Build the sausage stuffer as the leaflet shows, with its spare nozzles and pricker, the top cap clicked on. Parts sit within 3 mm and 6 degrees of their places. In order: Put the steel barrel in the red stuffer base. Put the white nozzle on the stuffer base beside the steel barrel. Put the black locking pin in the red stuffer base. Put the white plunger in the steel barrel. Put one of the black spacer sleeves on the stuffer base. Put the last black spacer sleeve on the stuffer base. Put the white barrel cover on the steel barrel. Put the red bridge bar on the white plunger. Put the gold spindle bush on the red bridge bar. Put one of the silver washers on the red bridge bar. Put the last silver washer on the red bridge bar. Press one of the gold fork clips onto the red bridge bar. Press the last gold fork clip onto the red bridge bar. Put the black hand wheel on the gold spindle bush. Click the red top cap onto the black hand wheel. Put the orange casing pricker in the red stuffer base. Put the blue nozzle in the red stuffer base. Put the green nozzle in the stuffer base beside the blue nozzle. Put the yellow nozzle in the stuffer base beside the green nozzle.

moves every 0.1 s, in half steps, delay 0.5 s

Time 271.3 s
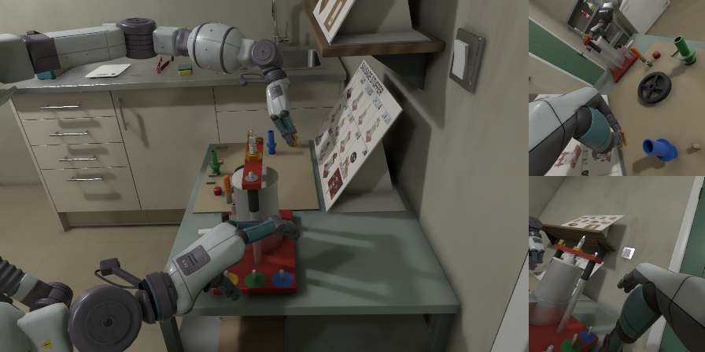C530 R490611370555567549564428526119t521486652i530630654m506630654e347579279 L509625512529596501496501600000t521449652i524429654m509445579e393557576

hold
hold
hold
L498500501t502492497i501508497
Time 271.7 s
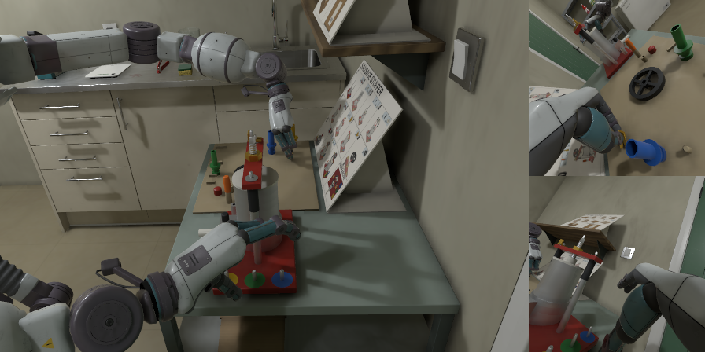C530 R490611370555567549564428527119t521486652i530630654m506630654e347579279 L508633512526597501495500600000t522449652i524429654m509444578e395560575

Lt500497499i500503499
Lt500501500i500499500
hold
Lt500501500i500499500
Li500499500
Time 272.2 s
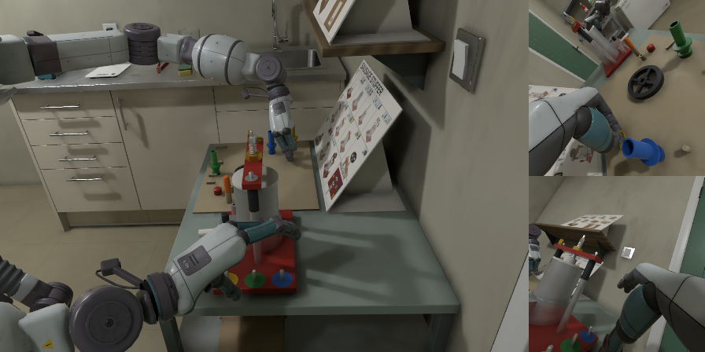C530 R490611370555567549564428526119t521486652i530630654m506630654e347579279 L509634512526597501495500600000t522449652i524429654m509444578e395560574

Lt501503500i500497500
Lt501510500i499493500m500502503
Lt500514500i498489500m500501505
Lt500516501i498487501m500501510
